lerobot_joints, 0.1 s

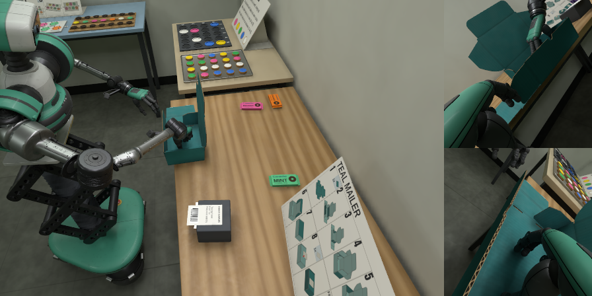R joints 79 35 -90 83 -78 48 130, 524 -38 817, 7 0 -100, 7 100 1, 66, tips 15 6 124, 24 87 125, 6 89 125, -10 41 65, -21 40 58. L joints -45 62 14 131 68 -8 -21, 383 229 829, 41 -26 -88, -72 50 -48, 74, tips 15 -2 125, 24 -91 125, 6 -92 125, -10 -41 66, -22 -39 59. Torso joints 245. Base. Camera 573 -974 1706, 10 71 -70, 99 -16 -3
{"right_j1.pos": 79.0, "right_j2.pos": 35.5, "right_j3.pos": -89.7, "right_j4.pos": 83.2, "right_j5.pos": -78.1, "right_j6.pos": 48.0, "right_j7.pos": 130.0, "right_grip.pos": 69, "right_thumb_x.pos": 15.0, "right_thumb_y.pos": 6.5, "right_thumb_z.pos": 124.2, "right_index_x.pos": 24.1, "right_index_y.pos": 86.5, "right_index_z.pos": 125.2, "right_middle_x.pos": 6.3, "right_middle_y.pos": 88.5, "right_middle_z.pos": 125.2, "right_ring_x.pos": -9.6, "right_ring_y.pos": 40.8, "right_ring_z.pos": 64.8, "right_little_x.pos": -20.9, "right_little_y.pos": 39.6, "right_little_z.pos": 58.0, "left_j1.pos": -44.7, "left_j2.pos": 61.9, "left_j3.pos": 14.4, "left_j4.pos": 130.9, "left_j5.pos": 67.8, "left_j6.pos": -8.3, "left_j7.pos": -20.7, "left_grip.pos": 78, "left_thumb_x.pos": 15.1, "left_thumb_y.pos": -2.1, "left_thumb_z.pos": 124.8, "left_index_x.pos": 23.9, "left_index_y.pos": -91.5, "left_index_z.pos": 125.3, "left_middle_x.pos": 6.3, "left_middle_y.pos": -91.7, "left_middle_z.pos": 125.0, "left_ring_x.pos": -9.6, "left_ring_y.pos": -40.7, "left_ring_z.pos": 65.6, "left_little_x.pos": -21.5, "left_little_y.pos": -39.1, "left_little_z.pos": 59.4, "t1.pos": 245.4, "forward.pos": 0.0, "left.pos": 0.0, "turn_left.pos": 0.0}

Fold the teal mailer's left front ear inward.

{"right_j1.pos": 78.8, "right_j2.pos": 34.8, "right_j3.pos": -90.6, "right_j4.pos": 82.3, "right_j5.pos": -79.1, "right_j6.pos": 48.0, "right_j7.pos": 130.3, "right_grip.pos": 71, "right_thumb_x.pos": 14.7, "right_thumb_y.pos": 6.1, "right_thumb_z.pos": 124.3, "right_index_x.pos": 23.9, "right_index_y.pos": 88.4, "right_index_z.pos": 125.5, "right_middle_x.pos": 6.3, "right_middle_y.pos": 88.7, "right_middle_z.pos": 125.2, "right_ring_x.pos": -9.6, "right_ring_y.pos": 40.8, "right_ring_z.pos": 64.9, "right_little_x.pos": -21.4, "right_little_y.pos": 39.7, "right_little_z.pos": 57.3, "left_j1.pos": -39.2, "left_j2.pos": 57.6, "left_j3.pos": 9.9, "left_j4.pos": 130.6, "left_j5.pos": 63.7, "left_j6.pos": -11.5, "left_j7.pos": -19.7, "left_grip.pos": 78, "left_thumb_x.pos": 15.0, "left_thumb_y.pos": -2.2, "left_thumb_z.pos": 124.7, "left_index_x.pos": 23.8, "left_index_y.pos": -92.1, "left_index_z.pos": 125.2, "left_middle_x.pos": 6.2, "left_middle_y.pos": -91.9, "left_middle_z.pos": 125.0, "left_ring_x.pos": -9.6, "left_ring_y.pos": -40.7, "left_ring_z.pos": 65.7, "left_little_x.pos": -21.4, "left_little_y.pos": -39.1, "left_little_z.pos": 59.4, "t1.pos": 244.9, "forward.pos": 0.0, "left.pos": -0.1, "turn_left.pos": 0.0}
